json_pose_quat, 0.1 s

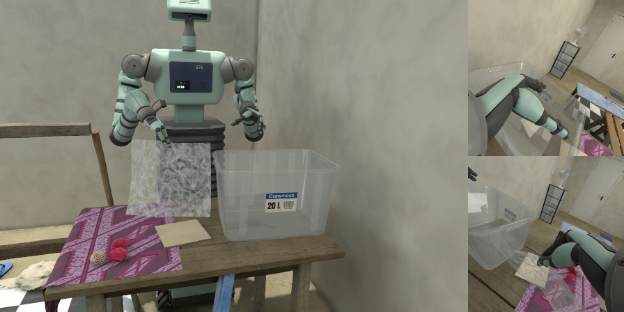R 430 -127 875, 2 45 -89, 99 8 7, 0, tips 12 36 105, 14 45 106, 5 38 53. L 479 140 938, 62 -65 -44, -66 -74 15, 81, tips 13 10 103, 18 -89 104, 3 -89 105. Camera 1529 -192 1109, -93 26 -24, 26 97 2
{"right": {"position": [0.430, -0.127, 0.875], "rotation": [0.145, -0.653, -0.721, -0.179], "gripper": 0.000, "thumb": [0.012, 0.036, 0.105], "index": [0.014, 0.045, 0.106], "middle": [0.005, 0.038, 0.053]}, "left": {"position": [0.479, 0.140, 0.938], "rotation": [0.247, 0.805, -0.266, 0.470], "gripper": 0.081, "thumb": [0.013, 0.010, 0.103], "index": [0.018, -0.089, 0.104], "middle": [0.003, -0.089, 0.105]}}

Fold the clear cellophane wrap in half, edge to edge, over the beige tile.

{"right": {"rotation": [0.145, -0.654, -0.720, -0.179], "thumb": [0.014, 0.051, 0.100], "index": [0.017, 0.029, 0.100]}, "left": {"position": [0.479, 0.141, 0.938], "rotation": [0.247, 0.806, -0.266, 0.468]}}
